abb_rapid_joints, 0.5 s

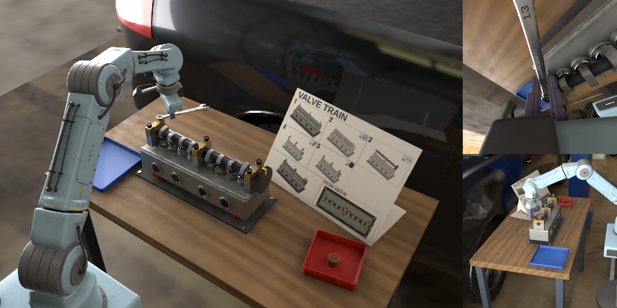R joints -22 43 -9 72 -11 73 23, 659 187 190, 6 6 -100, -53 -85 -8, 11. Torso joints 493. Base. Camera -223 -666 1030, 63 44 -64, 57 -82 0
MoveAbsJ [-21.6,42.6,-9.0,71.7,-11.0,73.3,22.6], vmax, fine, tool0;
g_MoveTo 11.5;
Set_torso [493.2];
Set_base [0.0,0.0,0.0];

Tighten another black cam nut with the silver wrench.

MoveAbsJ [-21.4,42.9,-8.6,70.2,-12.5,75.2,20.0], vmax, fine, tool0;
g_MoveTo 0.1;
Set_base [0.1,0.2,0.0];
